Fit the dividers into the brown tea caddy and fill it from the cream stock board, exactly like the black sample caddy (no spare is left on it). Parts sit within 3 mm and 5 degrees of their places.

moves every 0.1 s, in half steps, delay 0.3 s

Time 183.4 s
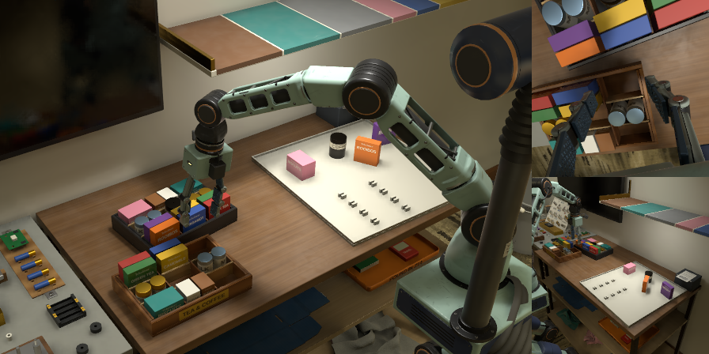C535 R468759587487599498579511561073e552658556

R561502586509500502500
R564500587509502502500
R564500587509502502500
R563502585509500502500
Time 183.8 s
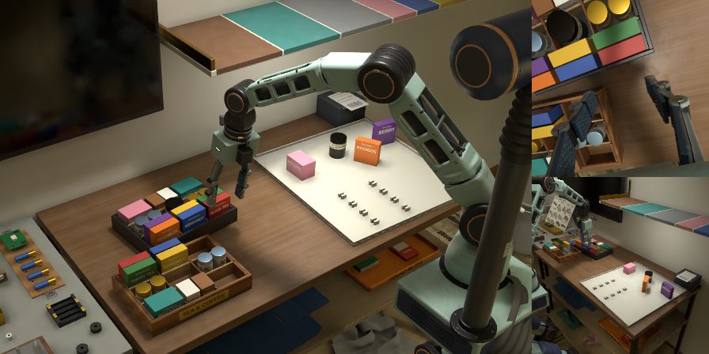C535 R482760606486599505579508561073e560653561

R566502587509500502500
R563500585509502502500
R563500585509502502500
R563500585509500502500
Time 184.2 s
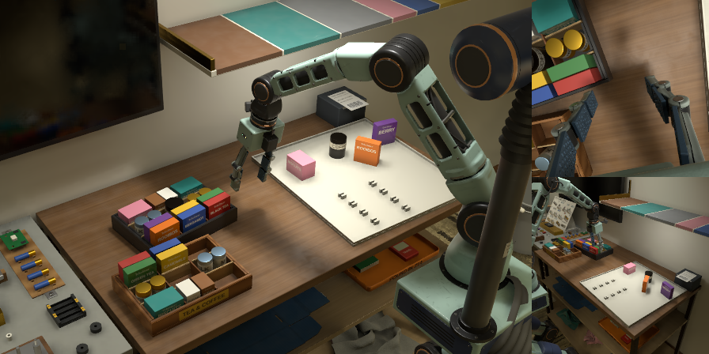C535 R496760625484598511579506561073e567650567

R563502583509500502500
R563502585509502502500
R563502585509502502500
R563504585509500502500
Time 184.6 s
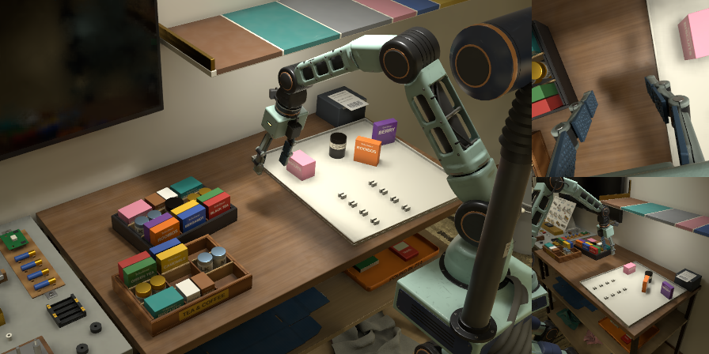C535 R510760644482597517579504561073e572649573

R560508582509500503500
R548516569
R531524549504502501500
R514526525
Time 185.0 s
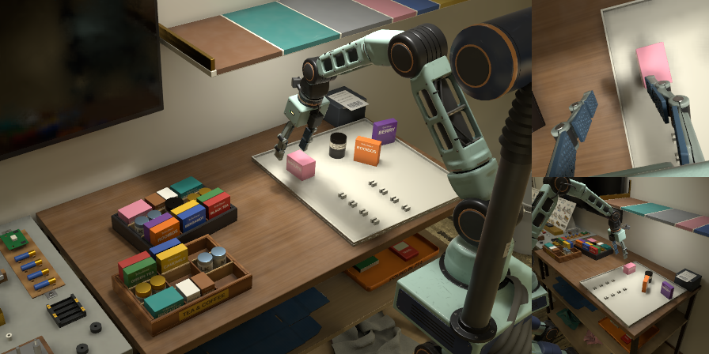C535 R524761663481595523579501561073e578650581

R503512510
hold
hold
hold
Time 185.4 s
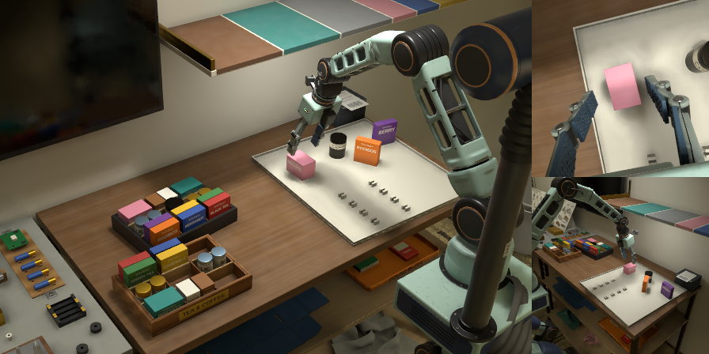C535 R531765674480594526580500560073e580654588

R498522501502500501500
R497542503
R495546506
R497536505
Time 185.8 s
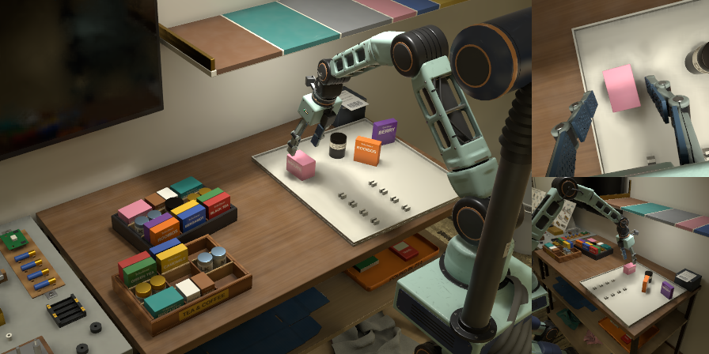C535 R531766674480594527580500560073e580654589

R499522502
hold
hold
R500498500500498500470
